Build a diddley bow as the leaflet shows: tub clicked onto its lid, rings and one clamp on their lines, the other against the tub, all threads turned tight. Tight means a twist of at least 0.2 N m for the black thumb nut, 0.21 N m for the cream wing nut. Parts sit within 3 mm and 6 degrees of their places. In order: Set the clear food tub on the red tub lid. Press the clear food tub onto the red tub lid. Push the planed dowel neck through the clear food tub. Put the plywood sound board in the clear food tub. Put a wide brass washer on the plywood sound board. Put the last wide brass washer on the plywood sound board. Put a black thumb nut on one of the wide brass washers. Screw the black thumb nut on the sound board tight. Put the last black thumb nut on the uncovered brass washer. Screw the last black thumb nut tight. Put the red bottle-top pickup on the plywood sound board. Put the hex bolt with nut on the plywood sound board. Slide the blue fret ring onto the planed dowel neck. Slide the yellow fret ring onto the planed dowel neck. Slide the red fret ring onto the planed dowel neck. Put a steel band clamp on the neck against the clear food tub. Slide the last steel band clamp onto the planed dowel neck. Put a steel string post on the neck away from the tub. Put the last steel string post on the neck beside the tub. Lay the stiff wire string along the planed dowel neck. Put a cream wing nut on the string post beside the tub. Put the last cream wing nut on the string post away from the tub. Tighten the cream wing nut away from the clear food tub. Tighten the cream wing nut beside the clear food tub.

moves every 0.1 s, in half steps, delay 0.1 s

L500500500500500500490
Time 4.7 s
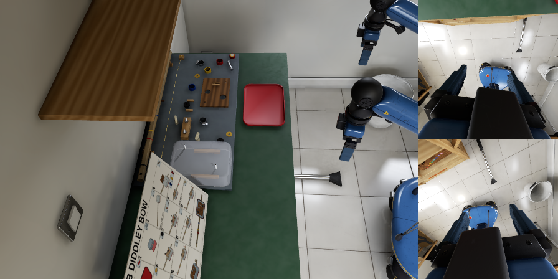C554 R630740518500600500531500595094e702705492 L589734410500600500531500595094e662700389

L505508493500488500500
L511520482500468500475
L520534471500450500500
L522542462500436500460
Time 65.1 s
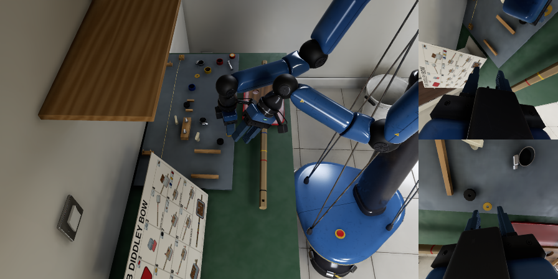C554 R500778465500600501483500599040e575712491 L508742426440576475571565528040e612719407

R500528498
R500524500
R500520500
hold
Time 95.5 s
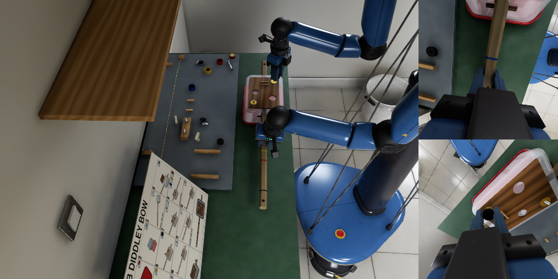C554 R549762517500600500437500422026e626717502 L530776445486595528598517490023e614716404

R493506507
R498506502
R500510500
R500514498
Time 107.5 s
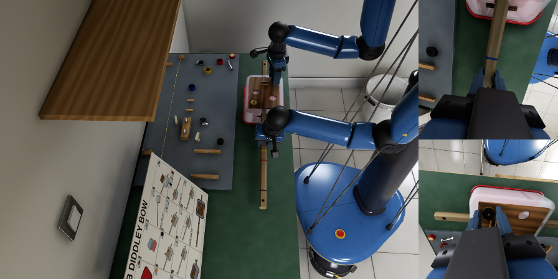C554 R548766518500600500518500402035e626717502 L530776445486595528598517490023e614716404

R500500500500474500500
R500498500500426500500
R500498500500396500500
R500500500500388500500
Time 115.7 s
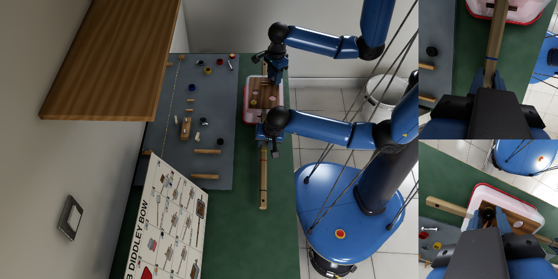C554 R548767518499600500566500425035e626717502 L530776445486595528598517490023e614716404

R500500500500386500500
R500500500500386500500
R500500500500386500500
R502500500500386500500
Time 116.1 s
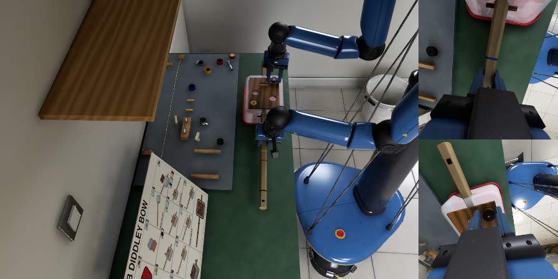C554 R548767518499600500600501502035e626717502 L530776445486595528598517490023e614716404

R502500500500386500500
R500500500500386500500
R500500500500384500500
R500500500502386500500
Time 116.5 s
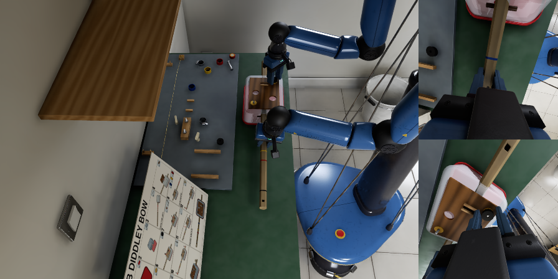C554 R548767518500600499562501578035e626717502 L530776445486595528598517490023e614716404

R500500500502386500500
R500500500500386500500
R500500500500386500500
R500500500500386500500
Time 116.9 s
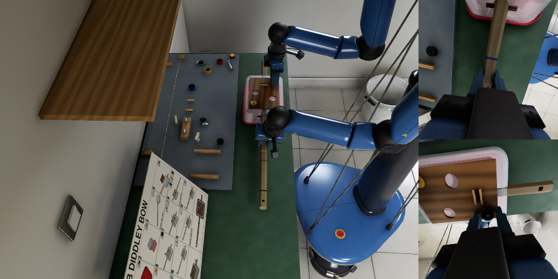C554 R548767518500600500480500598035e626717502 L530776445486595528598517490023e614716404

R500498500500386500500
R500498502500386500500
R500500502500386500500
R500500500500386500500
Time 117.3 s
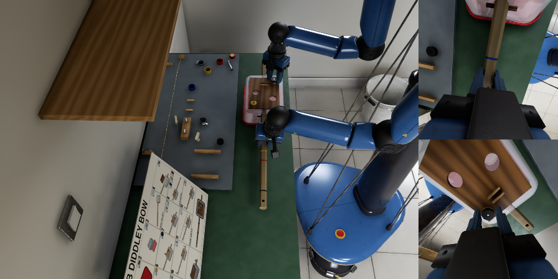C554 R548767518500600500412500548035e626717502 L530776445486595528598517490023e614716404

R500500500500386500500
R502500498500386500500
R500500500500386500500
R500500500500404500465
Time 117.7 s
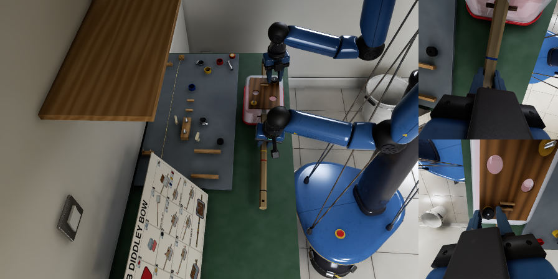C554 R548767518500600500407500464035e626717502 L530776445486595528598517490023e614716404

R500500500500448500500
R500500500500484500500
hold
hold
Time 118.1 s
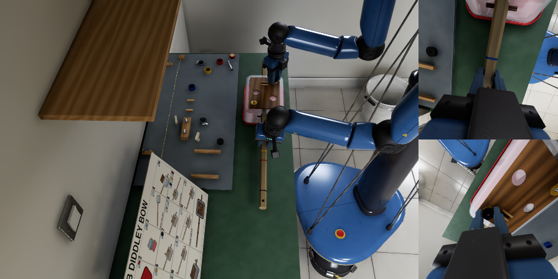C554 R548767518500600500425500434026e626717502 L530776445486595528598517490023e614716404

hold
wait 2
R502500500500548500500
R502500500500594500500
R500498500500608500500
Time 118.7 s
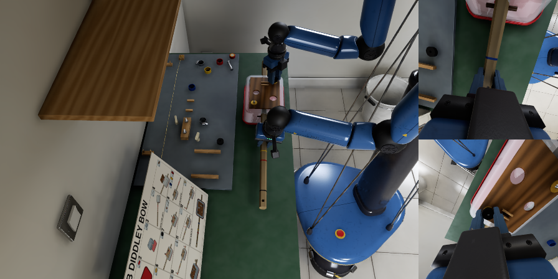C554 R548767518500600500411500455026e626717502 L530776445486595528598517490023e614716404

R500498498500610500500
R500500498500610500500
R500500498500610500500
R500500500500610500500
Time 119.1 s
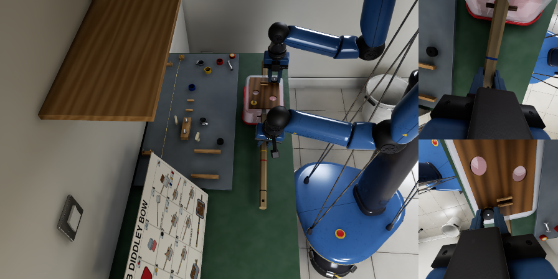C554 R548767518500600500407500536026e626717502 L530776445486595528598517490023e614716404

R500500500500610500500
R500500500500610500500
R498500500500610500500
R498500500500610500500
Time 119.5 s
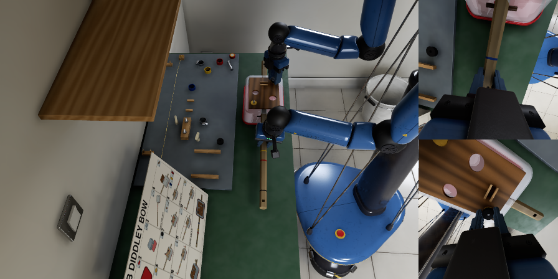C554 R548767518500600500465500594026e626717502 L530776445486595528598517491023e614716404

R500500500500606500500
R500500500500586500500
R500500502500566500500
R500500502500558500500
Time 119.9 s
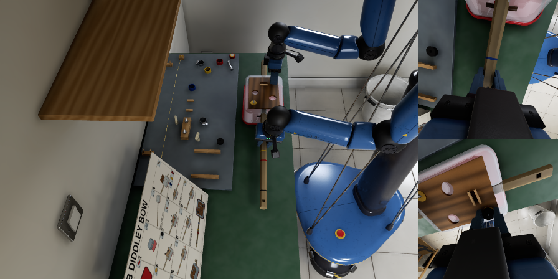C554 R548767518500600500535500594026e626717502 L530776445486595528598517491023e614716404

R500500502500556500500
R500500502500554500500
R500500502500554500500
R500500500500556500500
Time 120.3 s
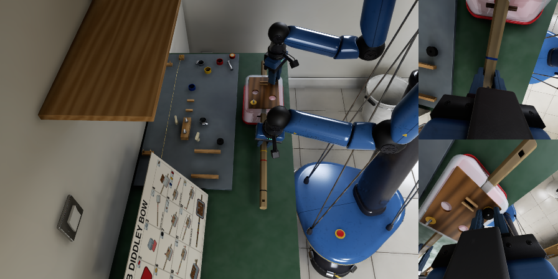C554 R548767518500600500566500575026e626717502 L530776445486595528598517491023e614716404

R500500500500554500500
R500500502500540500500
R500498502500528500500
R500498500500522500500
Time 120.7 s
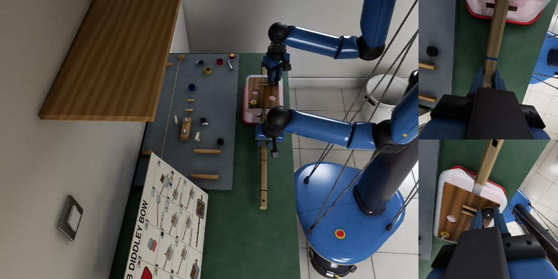C554 R548767518500600500589500545026e626717502 L530776445486595528598517491023e614716404

R500500500500520500500
R500500500500520500500
R500498500500520500500
R500498500500520500500
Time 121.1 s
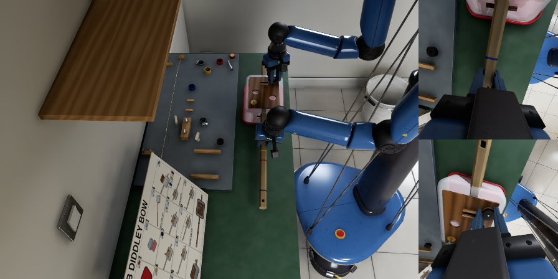C554 R548767518500600500595500532025e626717502 L530776445486595528598517490023e614716404

R500500500500520500500
R500500500500518500500
R500500498500518500500
R500500498500518500500
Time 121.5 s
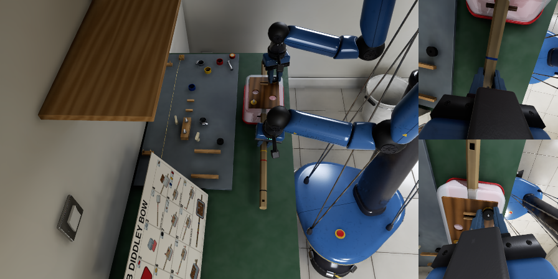C554 R548767518500600500598500518024e626717502 L530776445486595528598517491023e614716404

R500500500500520500500
R500500500500536500500
R500500500500548500500
R500500500500540500500
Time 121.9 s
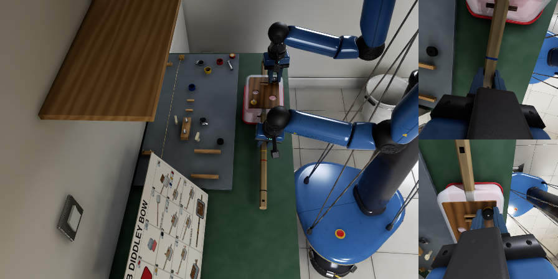C554 R548767518500600500600500497024e626717502 L530776445486595528598517490023e614716404

R500500500500484500500
hold
hold
hold
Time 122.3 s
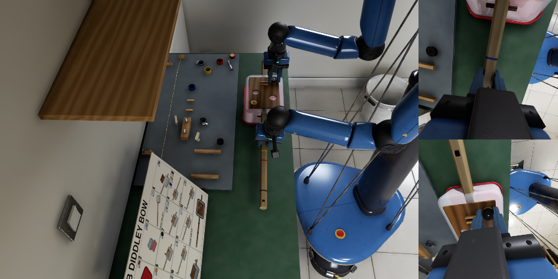C554 R548767518500600500600500498024e626717502 L530776445486595528598517491023e614716404

hold
R502498500500506500500
R502498500500514500500
R500498500500520500500
R498498500500522500500
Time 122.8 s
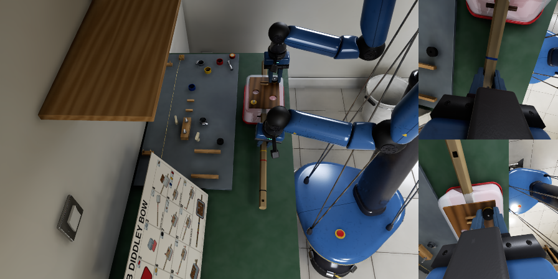C554 R548767518500600500600500491024e626717502 L530776445486595528598517490023e614716404

R498498500500516500500
hold
hold
R500498500500506500514
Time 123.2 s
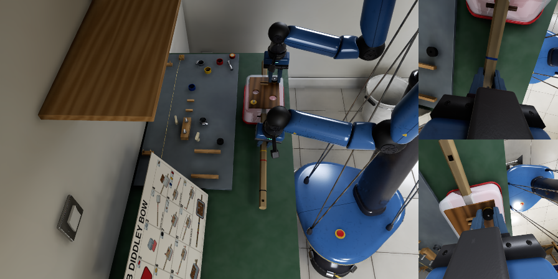C554 R548767518500600500599500486024e626717502 L530776445486595528598517490023e614716404

hold
R500498500500504500500
hold
hold
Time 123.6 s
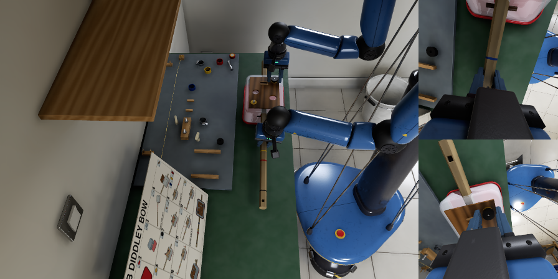C554 R548767518500600500599500485038e626717502 L530776445486595528598517490023e614716404

R500500500
R500496500
R500472498
R493450491500496500500
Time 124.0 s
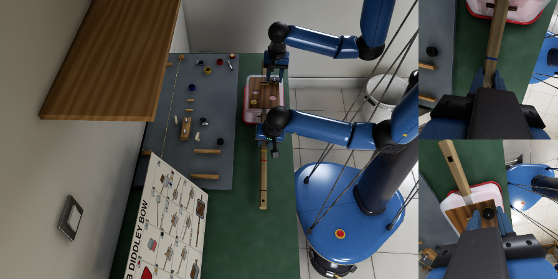C554 R548764518500600500599500484038e626717503 L530776445486595528598517490023e614716404

R466462463500486500500
R436484431500474500503
R422496413500466500500
R414500406500464500500
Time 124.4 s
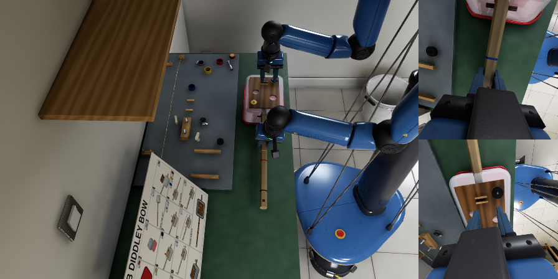C554 R536759505500600500600500502038e614718505 L530776445486595528598517490023e614716404

R414500404498462500500
R414500404498462500500
R414500404500464500500
R412500405498464500500
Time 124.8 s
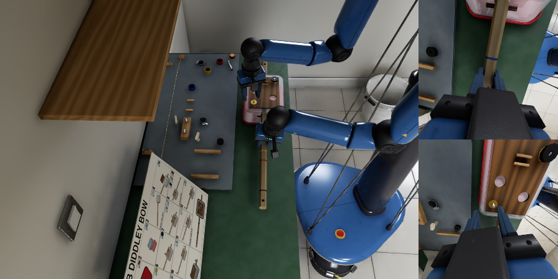C554 R520759486500600501597499526041e599717502 L530776445486595528598517490023e614716404

R412500405498462500500
R414502406498462500503
R419520411498464502500
R429540422498470502500
